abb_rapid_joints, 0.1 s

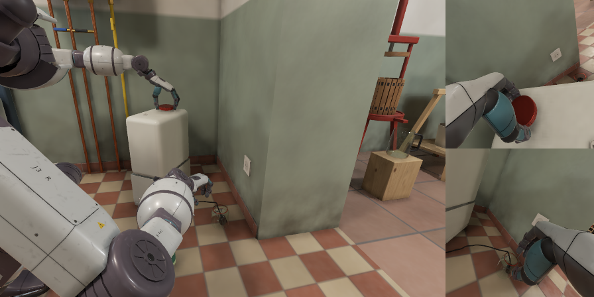R joints 91 23 -89 102 -3 -41 67, 683 211 236, 19 30 -94, 71 61 34, 35, tips 21 30 154, 30 86 155, 6 86 155. L joints 145 115 -101 115 81 -51 1, 562 681 544, 0 6 -100, -100 0 0, 67, tips 22 -13 153, 31 -104 155, 5 -98 154. Torso joints 8. Camera 558 -639 799, 23 90 -36, 97 -24 3
T_ROB_R: MoveAbsJ [91.1,23.3,-89.1,101.9,-3.0,-41.3,66.8], vmax, fine, tool0;
T_ROB_R: g_MoveTo 35.4;
T_ROB_R: Set_thumb [21.1,30.2,153.6];
T_ROB_R: Set_index [29.6,86.0,154.7];
T_ROB_R: Set_middle [5.9,86.0,154.8];
T_ROB_L: MoveAbsJ [145.1,114.8,-100.8,115.4,81.3,-51.0,1.3], vmax, fine, tool0;
T_ROB_L: g_MoveTo 67.4;
T_ROB_L: Set_thumb [22.0,-13.5,153.2];
T_ROB_L: Set_index [30.6,-104.1,155.0];
T_ROB_L: Set_middle [5.1,-98.5,154.0];
Set_torso [7.7];

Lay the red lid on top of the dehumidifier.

T_ROB_R: MoveAbsJ [91.1,23.2,-89.1,101.9,-3.0,-41.3,66.8], vmax, fine, tool0;
T_ROB_R: g_MoveTo 35.7;
T_ROB_R: Set_thumb [21.2,30.2,153.6];
T_ROB_L: MoveAbsJ [144.8,114.7,-101.4,115.2,81.0,-50.0,1.4], vmax, fine, tool0;
T_ROB_L: g_MoveTo 52.7;
T_ROB_L: Set_thumb [23.2,-43.5,149.2];
T_ROB_L: Set_index [28.8,-82.2,152.0];
T_ROB_L: Set_middle [6.9,-89.5,152.1];
